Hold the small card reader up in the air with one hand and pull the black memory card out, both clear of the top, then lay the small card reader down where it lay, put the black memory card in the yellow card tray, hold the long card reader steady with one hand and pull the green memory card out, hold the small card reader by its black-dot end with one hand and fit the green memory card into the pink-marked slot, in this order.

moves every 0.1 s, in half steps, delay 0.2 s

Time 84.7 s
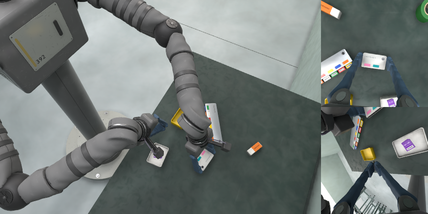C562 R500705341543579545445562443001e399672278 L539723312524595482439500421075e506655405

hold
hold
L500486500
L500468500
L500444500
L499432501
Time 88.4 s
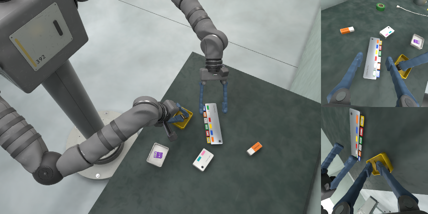C562 R521719357553579532433562459013e414681296 L549712357502569427400500496076e510661479

R484472491
R483462489
R481452488
R484448491
R487450493
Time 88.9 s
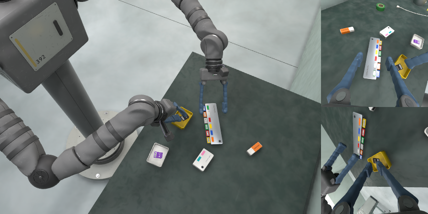C562 R518714355553578532433562459013e413679293 L549712357502569427400500496076e510661479

R493462493
R494474497
hold
hold
hold
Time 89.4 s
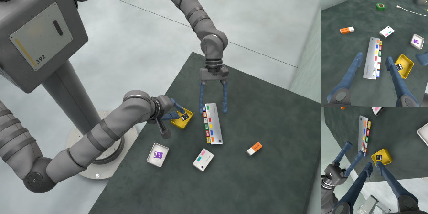C562 R516706354553578532433562459013e413675289 L549712357502569427400500496076e510661479

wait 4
R504498493503502497500 L501506496
R509496484504504493500 L500514492
R517494467509508484500 L500528489
R523492453513512480500 L501538487
R522492450515512478500 L501542490
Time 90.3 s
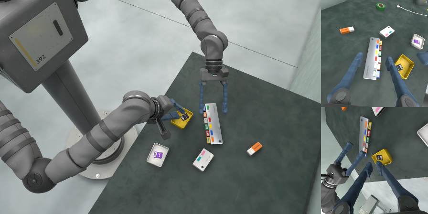C562 R516705353554577532433563461013e412675289 L549713357502569427400500496076e510662479

R519492460512510481500 L500540494
R512494476 L499530499
L500518500501500499469
L500510500
L500506500
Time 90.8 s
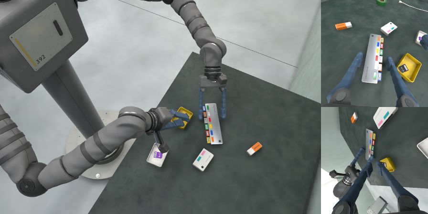C562 R520703345566567534440574471013e404682288 L549721355502569427400500497076e509666476

hold
hold
L500504500
hold
hold
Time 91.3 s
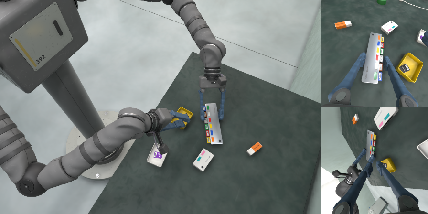C562 R520703344567566534440575471013e404682288 L549722355502569428400500497056e509666476

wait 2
L500500500
L500496500499498501500
L500484500497494509500
L500472500498490517500
R503502500501500499500 L501468499497484527500
R511504497503502497500 L501474499497480535500
R541512492508508491500 L501484499496476540500
R570522486511514486500 L501492499497476541500
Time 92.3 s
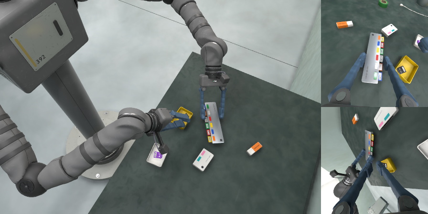C562 R520703344567566534440575471013e404682288 L549719355501568427401492492056e510665476

R594532487515516481500 L501496499497476541500
R600536490515516481500 L501498499496476540500
R583534496511512486500 L501498499496478537500
R559528501 L501500499495480534500
R537520504 L501498499497484527500
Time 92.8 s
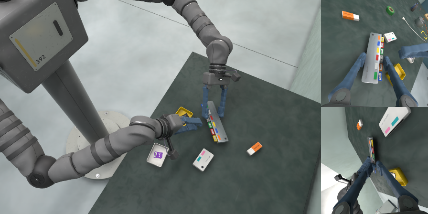C562 R534708342575557534446582482013e408688296 L549717355493566425410463475056e510666474

R521512504 L500500500498490517500
R510506504 L500500500499494510500
R504504501
L500498500
hold
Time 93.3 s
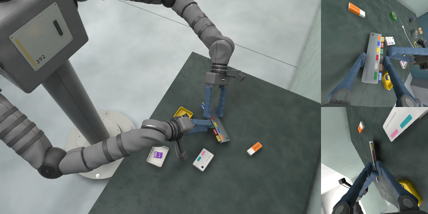C562 R543712343578554533448584486013e412690302 L550717355490563423422447467056e509667474

hold
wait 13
R504502501
R509506503501500501500
R514510505
R520514508
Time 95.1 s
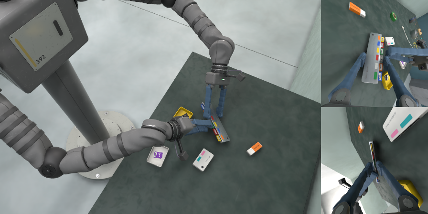C562 R543712343578553533448584486013e412690303 L550717355490563423422446467056e509667474

R522516509
R520514508
R514510508
R509506503500500500487
hold
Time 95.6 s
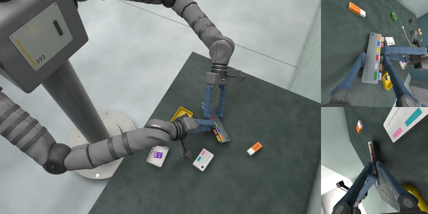C562 R547715345577554533448584486013e415690306 L550717355490563423422446467056e509667474

R504502501
hold
hold
hold
hold
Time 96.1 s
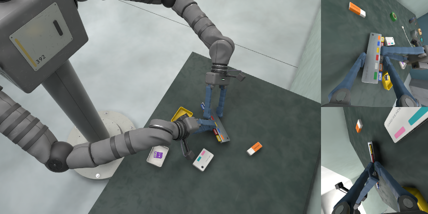C562 R548716345577554533448584486001e416690307 L550717355490563423422446467056e509667474

hold
R500500500
hold
R499500499
R496498499
R491494497
R486490495
R480486492
R476482488
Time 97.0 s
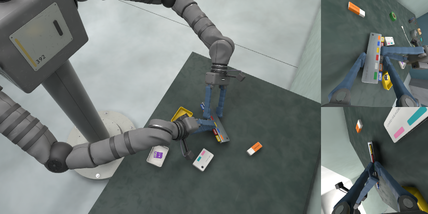C562 R548715345577554533448584486001e416690307 L549716354489562422422446468056e509667474

R473482488
R476484491
R480486492
R486490495
hold
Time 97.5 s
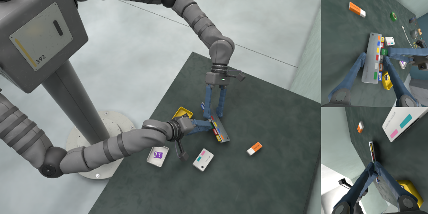C562 R543712343578554533448584486001e412690303 L550717355490563423422446467056e509667474

R497498497
hold
hold
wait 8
R493498496500498500500 L500500500500502494500
R486494492500496500500 L500500500501506490500
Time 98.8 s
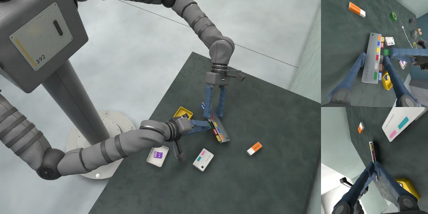C562 R542711342577554533448584486001e411690301 L550717355490563423422446467056e509667474

R470488483500492500500 L499500501502512480500
R455482475500488500500 L499500501503518470500
R445478465500486500500 L499500501503522462500
R441476464500484500500 L499500501503524459500
R438476464500482500500 L499500501503524459500
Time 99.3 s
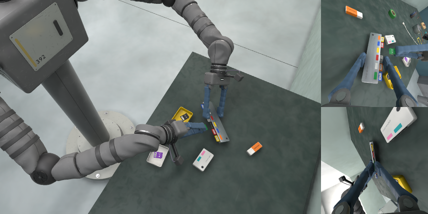C562 R536709339576554537448584484001e408690297 L549717355492565424414457473056e510667474

R438476464501482501500 L499500501503526459500
R438476464501482501500 L499506501504524460500
R439474462501482501500 L499512501504524460500
R442476465500484500500 L499520501503520467500
R448478471500484500500 L499524501503514476500
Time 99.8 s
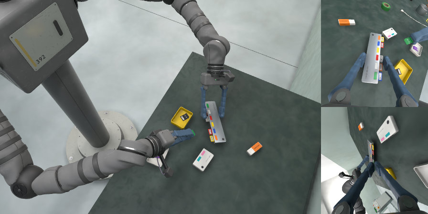C562 R523704331571554545451584478001e398687287 L549717355499568427402486489056e510665475

R461484477500488500500 L500522500501508487500
R473488482500492500500 L500516500
hold
R493496496 L500504500499500499520
hold
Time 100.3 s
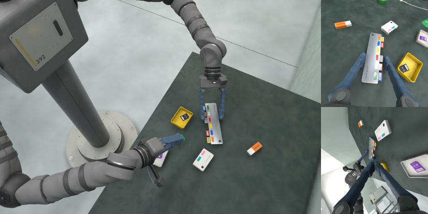C562 R514700326567554551453584473001e390683281 L549722355502569428400499497056e510666476

hold
hold
hold
L500500500
hold
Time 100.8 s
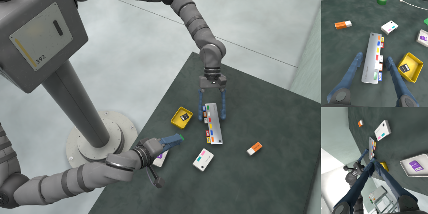C562 R514700326567554552453584473001e390683280 L549722355502569427400500497076e509666476

hold
L500486500
L500470500
R498500496500502500500 L498448496501502499500
R497498489499506501500 L495436485503506500500
R492496476496512502500 L486444457506518497500
R488492464494520500500 L475462427507530496500
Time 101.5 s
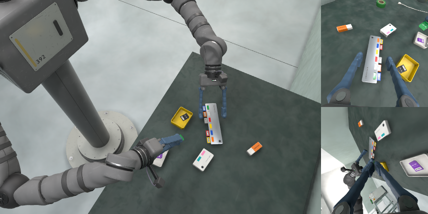C562 R514700325567554551453584474001e390683280 L549716355502569428400500497076e510664476

R484490458494524500500 L466484405511538494500
R483490454494526500500 L463496394511544494488
R483490454493528502500 L461502387512546493500
R481490452493528502500 L461504387512546493500
R483490454493528502500 L461504387512546493500
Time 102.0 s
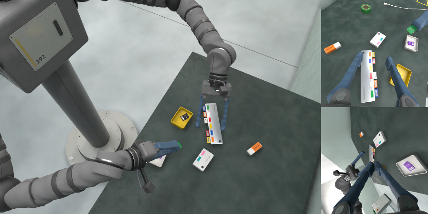C562 R511698318573556539448583478001e384683278 L543711338488573433402503521076e515661460

R484490455493526502500 L461504389512546493500
R487492461493522502500 L464504398512542493500
R491492469494516500500 L469504410511538494500
R492494482497510500500 L478502433508528494500
R495498490 L486502457504518496500
